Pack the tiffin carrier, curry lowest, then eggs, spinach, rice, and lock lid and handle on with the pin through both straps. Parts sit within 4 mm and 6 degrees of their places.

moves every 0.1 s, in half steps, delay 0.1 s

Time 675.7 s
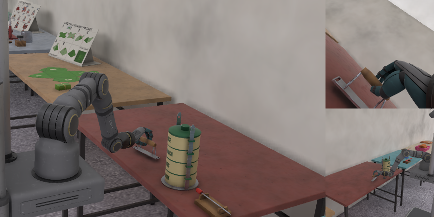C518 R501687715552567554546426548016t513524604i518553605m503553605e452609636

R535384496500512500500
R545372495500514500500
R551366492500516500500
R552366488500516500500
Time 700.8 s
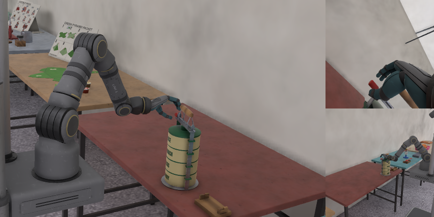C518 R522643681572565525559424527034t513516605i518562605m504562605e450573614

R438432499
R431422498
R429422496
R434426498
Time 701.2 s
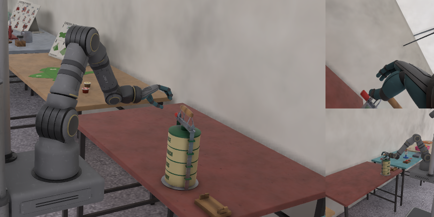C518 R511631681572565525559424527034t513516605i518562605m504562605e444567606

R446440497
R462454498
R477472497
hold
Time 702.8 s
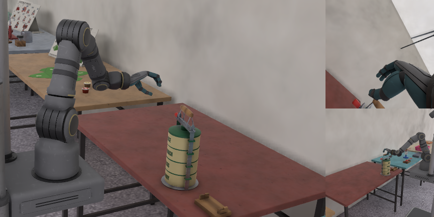C518 R503622681572565525559424527034t513516605i518562605m504562605e440563599

done
